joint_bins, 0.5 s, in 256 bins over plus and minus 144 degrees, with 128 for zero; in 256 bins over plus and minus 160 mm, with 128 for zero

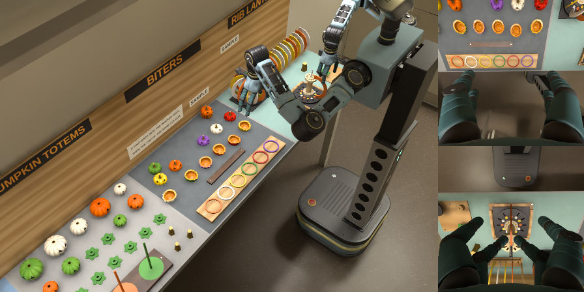R joints 96 28 -100 131 90 -82 12, 287 -43 182, -1 -1 -100, -1 100 -1, 87, tips 19 -52 131, 19 51 131, -19 12 131, -19 -12 131. L joints -63 83 89 112 98 -115 107, 338 458 339, 0 0 -100, 0 -100 0, 112, tips 19 66 131, 19 -66 131, -19 -66 131, -19 66 131. Torso joints 739. Base. Camera -385 1499 1514, 44 -50 -75, -76 -64 -2

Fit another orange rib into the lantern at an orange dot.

132 126 133 107 136 121 110 198 128 128 128 128 128 128 128 128 128 128 128 128 128 128 128 128 128 128 128 255 128 128 128 128 128 128 128 128 128 128 128 128 127 128 128 128
